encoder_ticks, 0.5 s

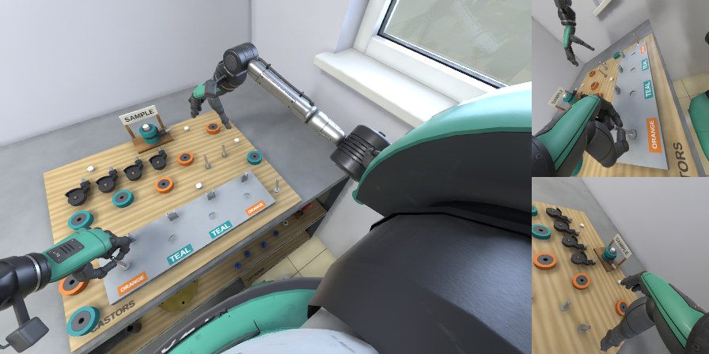R joints 41 34 -25 88 51 -72 -10, 592 -215 138, 0 1 -100, 86 50 1, 96, tips 15 -12 123, 21 106 124, 4 106 125, -13 107 122, -28 104 102. L joints 32 68 -57 123 73 -40 -21, 365 132 60, 3 -8 -100, -43 90 -8, 0, tips 17 -34 107, 19 -53 108, 7 -43 67, -10 -41 60, -22 -40 55. Torso joints 289. Base. Camera 95 -44 554, 45 -37 -81, -58 -82 5
2519,2434,1760,3044,2625,1229,1937,96,15,-12,123,21,106,124,4,106,125,-13,107,122,-28,104,102,2416,2820,1402,3448,2876,1596,1812,0,17,-34,107,19,-53,108,7,-43,67,-10,-41,60,-22,-40,55,289,0,0,2048

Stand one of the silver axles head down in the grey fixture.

2519,2434,1760,3044,2625,1229,1937,96,15,-12,123,21,106,124,4,106,125,-13,107,122,-28,104,102,2413,2817,1399,3444,2874,1600,1810,0,18,-37,105,19,-50,106,7,-44,68,-10,-41,60,-21,-40,55,289,0,0,2048
